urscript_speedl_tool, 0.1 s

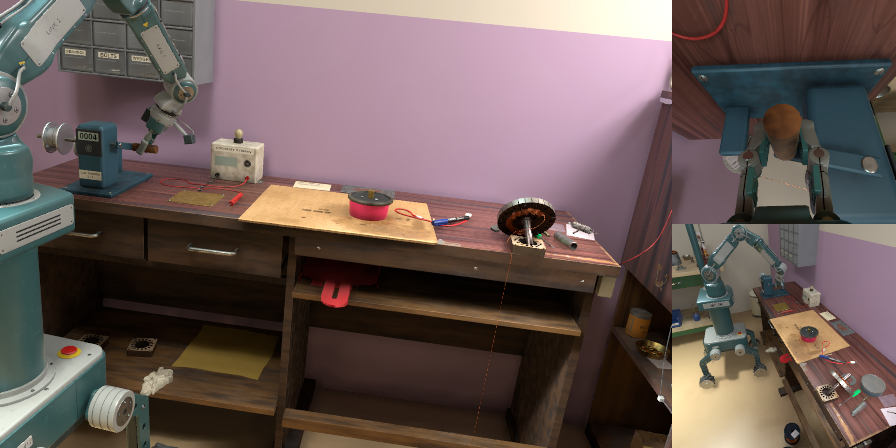R -482 329 1522, -50 87 6, -10 1 -99, 21. Base. Camera 435, 3 31 95, 100 -9 0

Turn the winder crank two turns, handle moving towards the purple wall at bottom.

speedl(in_tool([-0.059, 0.029, -0.110, 0.00, 0.00, 0.00]), a=5)
rq_move(255)
set_base([0.000, 0.000, 0.00])
